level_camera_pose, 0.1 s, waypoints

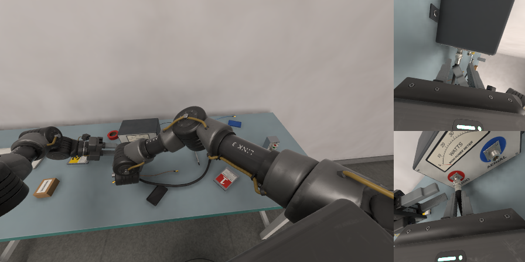R -315 566 440, -38 51 77, 86 50 9, 11. L -360 542 456, 81 47 36, 48 -87 5, 38. Base. Head -22 43. Camera 618, 0 68 73, 100 0 0
R421642360462551577586550509011 L410636364581547536548413505038 B500500500 E500500

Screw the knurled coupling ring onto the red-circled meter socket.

R421642361462552577586550509000 L414639367580548535550413505031 B500500499 E502500
